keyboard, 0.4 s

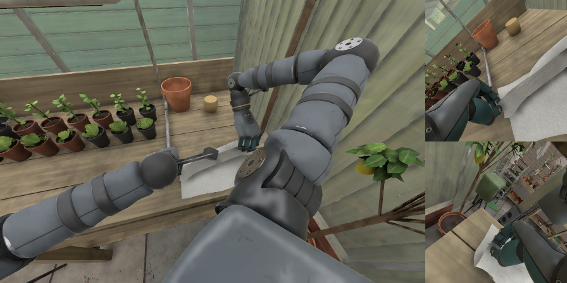R 131 414 328, 2 100 -5, 36 -5 -93, 0, tips 16 43 122, 20 58 125, 4 57 125, -13 53 122, -28 54 109. L -113 414 219, 0 100 -1, 35 -1 -94, 0, tips 17 -43 122, 22 -57 125, 4 -57 124, -12 -53 122, -28 -55 109. Camera 467, 0 77 64, 100 0 0

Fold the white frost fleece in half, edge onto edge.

R> d9 f14 s18 k9 e1 l3 L> d1 f14 s5 k2 e4
